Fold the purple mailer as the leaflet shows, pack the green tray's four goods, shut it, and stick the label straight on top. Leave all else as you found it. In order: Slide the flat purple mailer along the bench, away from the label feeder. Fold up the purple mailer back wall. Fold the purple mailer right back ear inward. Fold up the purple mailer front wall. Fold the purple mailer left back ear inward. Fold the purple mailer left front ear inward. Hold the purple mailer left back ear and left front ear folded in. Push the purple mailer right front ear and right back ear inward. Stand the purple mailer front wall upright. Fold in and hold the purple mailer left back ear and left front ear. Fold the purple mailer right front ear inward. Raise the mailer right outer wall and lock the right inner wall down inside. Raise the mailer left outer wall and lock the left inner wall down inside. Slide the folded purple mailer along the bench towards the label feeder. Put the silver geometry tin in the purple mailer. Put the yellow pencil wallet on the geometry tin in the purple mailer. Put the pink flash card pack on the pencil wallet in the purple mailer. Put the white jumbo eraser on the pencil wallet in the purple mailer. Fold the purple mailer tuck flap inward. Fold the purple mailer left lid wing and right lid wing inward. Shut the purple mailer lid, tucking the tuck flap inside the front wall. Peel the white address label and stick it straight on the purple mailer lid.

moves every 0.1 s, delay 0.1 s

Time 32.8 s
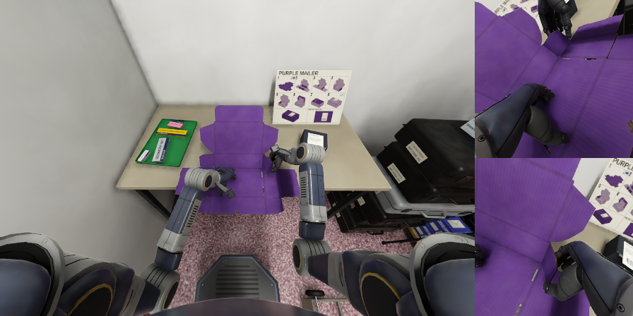C552 R530649353472596494499506600040t515519624i521574625m504574625r487575622l472576609e546632260 L482661335499600500445499416083t515498625i521401626m504400624r488403621l472402606e441634246 E500552

R472511513509492494500
R477517515509492495500 Lt500499500i500502500m500504502
R483518514509493496500i501500500 Lt500494500i500504500m500506501
R491511508i501501500 Lt500491501i500505501
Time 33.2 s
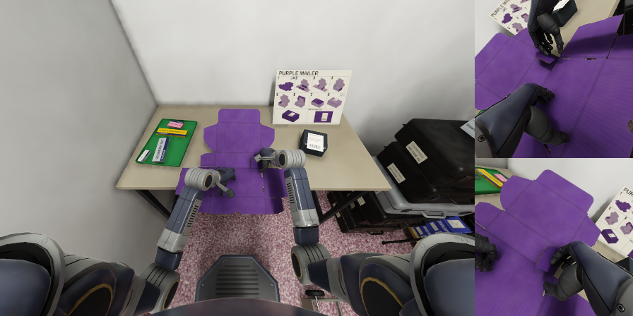C552 R519654359480598505486493599040t515519624i521573625m504574625r487575622l472576609e545632258 L482661334499600500445499417082t515498625i521401626m505400624r488403621l472402606e441634246 E500552

Lt500493501i500505501
R500500500 Lt500496501i500503501m500505502
Ri500502501 Lt500497500
Lt500495500i500504501
